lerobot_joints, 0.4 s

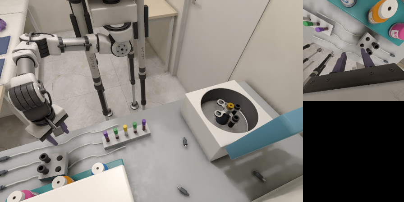R joints 91 101 -80 98 -78 98 -33, 628 -327 202, 0 0 -100, 68 -74 0, 44. Torso joints 590. Base. Camera 1017 -130 775, -59 24 -77, 35 94 3
{"j1.pos": 90.5, "j2.pos": 100.9, "j3.pos": -79.7, "j4.pos": 98.2, "j5.pos": -77.6, "j6.pos": 98.3, "j7.pos": -32.9, "grip.pos": 40, "t1.pos": 590.3, "forward.pos": 0.0, "left.pos": 0.0, "turn_left.pos": 0.0}

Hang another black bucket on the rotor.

{"j1.pos": 91.7, "j2.pos": 97.7, "j3.pos": -84.0, "j4.pos": 87.1, "j5.pos": -83.0, "j6.pos": 96.4, "j7.pos": -45.9, "grip.pos": 40, "t1.pos": 590.2, "forward.pos": 0.0, "left.pos": -0.2, "turn_left.pos": 0.0}
